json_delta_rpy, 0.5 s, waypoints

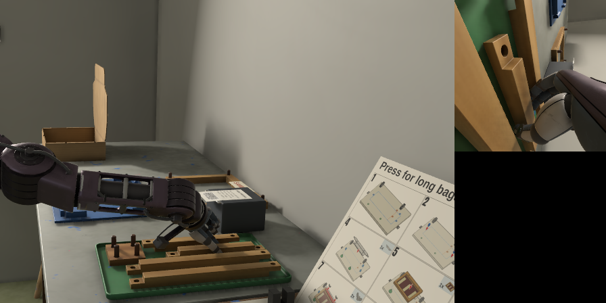R 693 -219 20, 65 4 -76, -7 100 -1, 29, tips 12 19 105, 20 60 105, 5 60 105, -9 34 56, -18 33 50. Base. Camera 431 -1298 474, 24 95 -22, 97 -24 5

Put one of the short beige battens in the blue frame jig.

{"arm": {"position": {"x": 0.1, "y": -0.1, "z": -0.3}, "grip": 0.25, "thumb": {"thumb_x": 0.0, "thumb_y": 5.0, "thumb_z": -0.8}, "index": {"index_x": 0.0, "index_y": -4.4, "index_z": 0.1}, "middle": {"middle_x": 0.0, "middle_y": -4.8, "middle_z": 0.0}, "little": {"little_x": 0.2, "little_y": 0.0, "little_z": 0.1}}}
